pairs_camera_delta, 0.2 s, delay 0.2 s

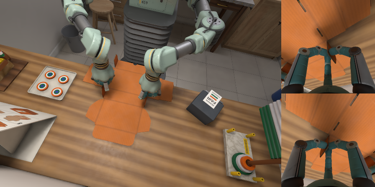R -172 -39 678, -11 51 85, 97 23 -2, 0, tips 0 -11 131, 5 4 132, -5 4 132. L 29 8 675, -11 51 85, 97 23 -1, 0, tips 0 11 132, 5 -4 131, -5 -4 132. Base. Camera 633, 11 -48 -87

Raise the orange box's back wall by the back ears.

R: position x=+1 y=-8 z=+6 rotation rx=-16.4 ry=-4.2 rz=+0.3 grip=+13 thumb thumb_x=+0 thumb_y=+17 thumb_z=-13 index index_x=-22 index_y=-14 index_z=-23 middle middle_x=+21 middle_y=-13 middle_z=-24 | L: position x=+3 y=-8 z=+7 rotation rx=-16.5 ry=-3.7 rz=+0.1 grip=+12 thumb thumb_x=+0 thumb_y=-16 thumb_z=-13 index index_x=-20 index_y=+14 index_z=-23 middle middle_x=+21 middle_y=+14 middle_z=-23 | base forward=+0 left=+0 turn_left=+0.0
